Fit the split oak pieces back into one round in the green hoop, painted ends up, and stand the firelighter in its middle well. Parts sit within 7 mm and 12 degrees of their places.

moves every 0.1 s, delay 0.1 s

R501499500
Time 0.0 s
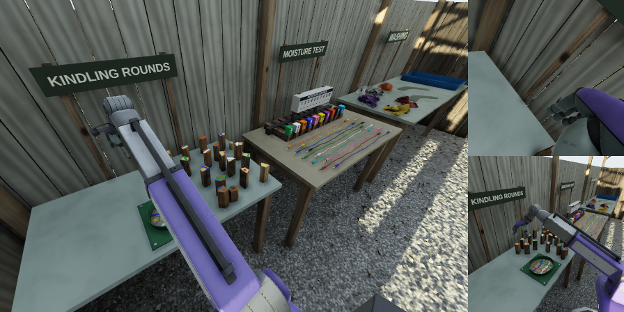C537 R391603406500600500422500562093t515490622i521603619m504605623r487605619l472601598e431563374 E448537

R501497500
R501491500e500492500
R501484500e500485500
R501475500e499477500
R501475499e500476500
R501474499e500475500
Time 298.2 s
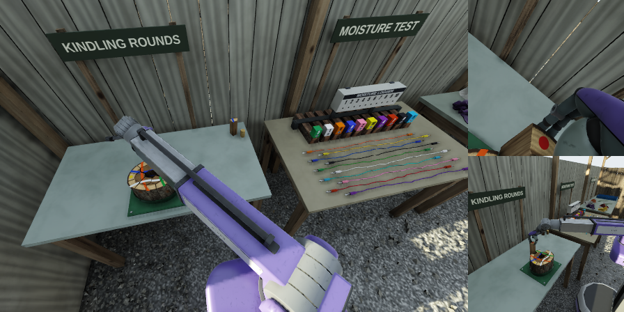C550 R395663403499600499478501597029t514525622i523569623m507569623r492529564l483531556e425612361 E488550

R500526496495500497500
R500526496496500498500
R501526497497500499500
R501526498
R501523499499500500500
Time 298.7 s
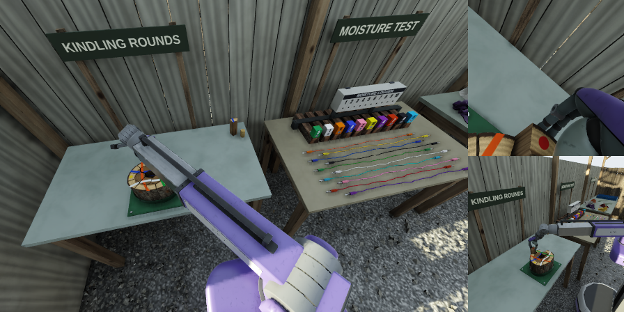C550 R394676401503600492478509597029t514525622i523569623m507569623r492529564l483531556e422621363 E488550

R501522500499500500500
R501518500
R501514499499500500500
R501508499
R501504499
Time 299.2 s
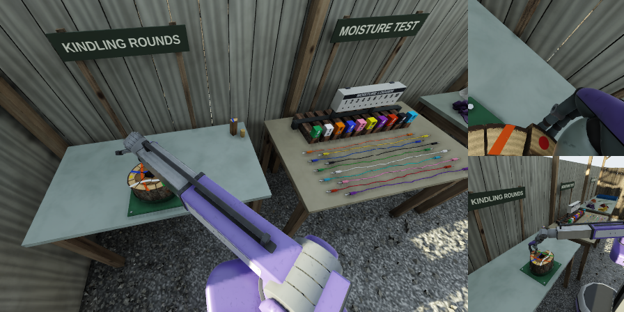C550 R394685401503599490478510597029t514525622i523569623m507569623r492529564l483531556e422630363 E488550

Rt506537483m499482493
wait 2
R501499500t503520494i499488498m499491497r500500499
Rt499500500i500499500m501500500r500499500l500499500
Rt500499500i500501500m500501500r499500500l499500500
Rr500500499l500501500
Rt500500499i500501500m500501500r500501500l501501500
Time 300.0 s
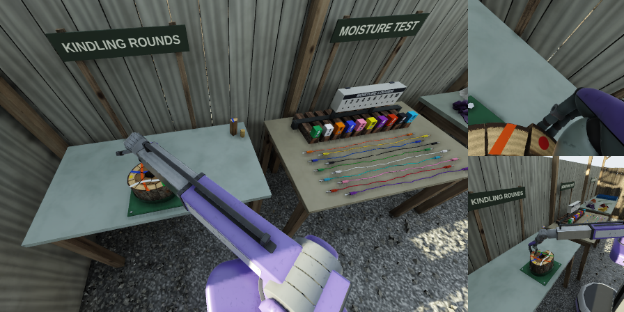C550 R394686401503599490478510597033t514523622i524571624m507571623r492528565l482531556e422631364 E488550

Rt500499500l501500500
Rt500495500i499504500m500504500l501500501
Rt501492500i499508499m500508499r500500506l500500507
Rt501492500i500506499m500506499r500501507l500500505
Rt501492500i500502499m500502499r500501505l499500507
Ri501499500m500499500r499501503l500499506
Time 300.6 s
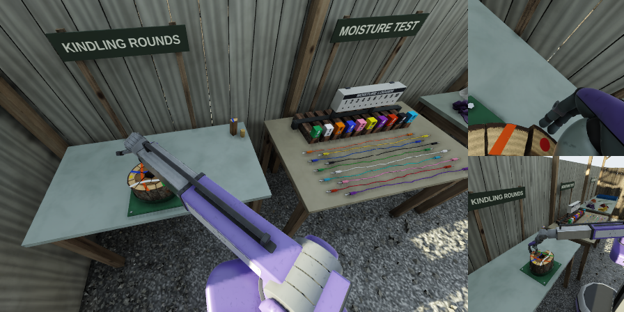C550 R394686401503599490478510597043t515520621i523578623m507579623r492529570l483531561e422631364 E488550

Rt501494501r499501506l500501508
Ri500499500m500499500l500500505
Rr500501503l500501502
Rr500500501l500501502
Rr500500501
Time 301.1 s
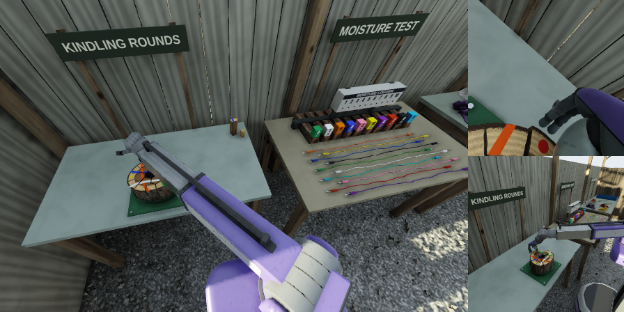C550 R394686402503599490478510597044t515518621i524577623m507577623r491531577l482531569e422631364 E488550

Rt500495501
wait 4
R501499499
R501498500
R501497501
R501494500
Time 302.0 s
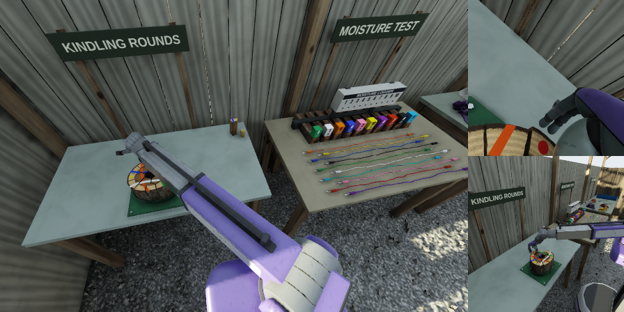C550 R394686402503599490478510597045t515517622i523577623m507577623r491531578l482532570e422631364 E488550

R502492499t500497500
R504492495t500499500
R506494491
R507497489t500500501
R506499489t499499500
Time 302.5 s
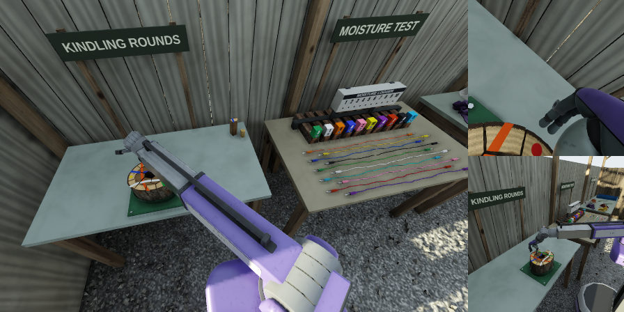C550 R395683400503599490478510597044t516518622i523577623m507577623r491531578l482532570e423629363 E488550

R505500492
Rt497493500
Rt497491501
Rt496489501
Rt496488501
R501499498
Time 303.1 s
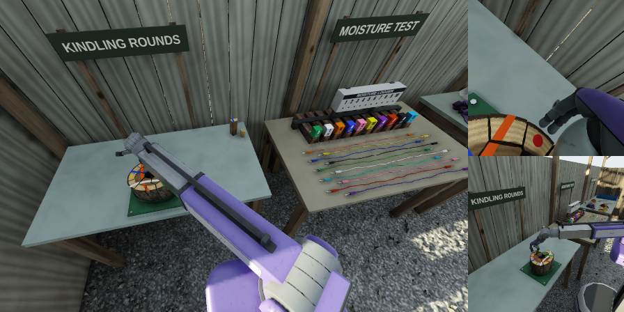C550 R396683398503599490478510597038t517524621i523577623m507577623r491531578l482532570e424628360 E488550

R501492498t496488501
R502485498t496483501i500504500m500504500
R505479501t499494500
R510480507t501501500
R521486517501498500500t502505500
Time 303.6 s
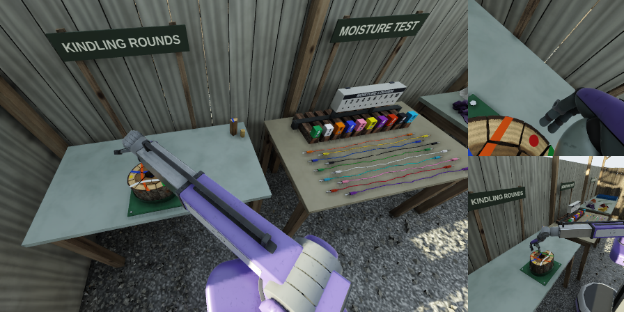C550 R397679398503599490478510597056t513509621i523580623m507580623r491531578l482532570e425625360 E488550

R533494527501497500500
R543498534501496501500
R548499538501497501500
R550500540502497501500
R550500540502496500500
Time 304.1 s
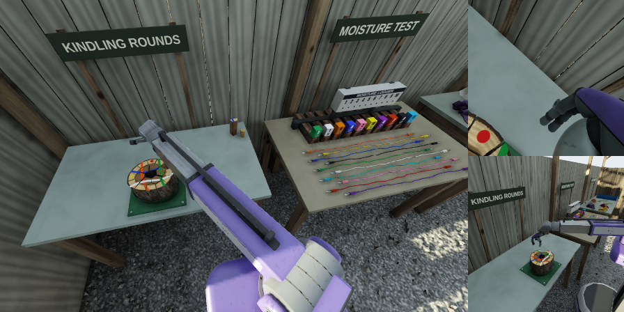C550 R411676410503600491474509596052t515514621i524581623m507581623r491531578l482532570e438622370 E488550

R550500540502496500500
R550499539501496500500
R550499540502496501500
R549499539502496501500
R550500540502496500500
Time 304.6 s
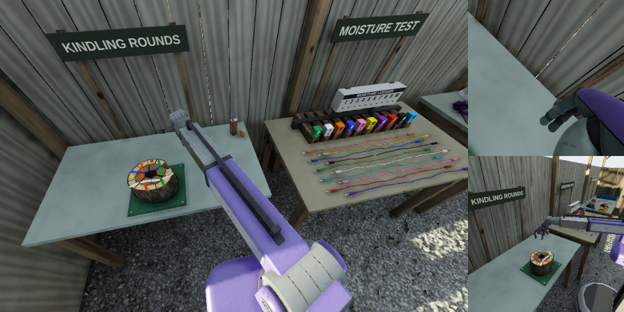C550 R434676429503600494467507594052t515514621i523581623m507581623r491531578l482532570e459623386 E488550

R550500540501497500500
R550499540501497500500
R549499539502497501500
R550499539502496501500
R550499539502496501500
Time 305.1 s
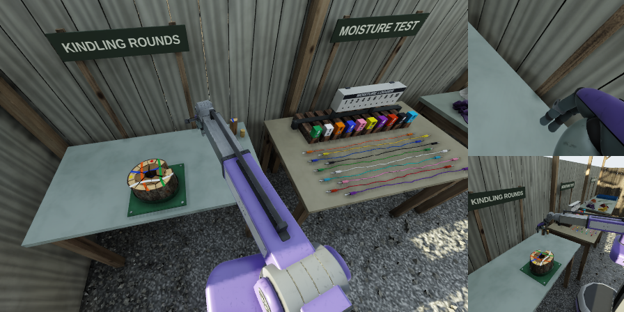C550 R456676448502600496462505592052t515514621i523581623m507581623r491531578l482532570e479624403 E488550

R550499539502496500500
R549499539502496500500
R549499539501496501500
R550499539501496501500
R548499538501497501500
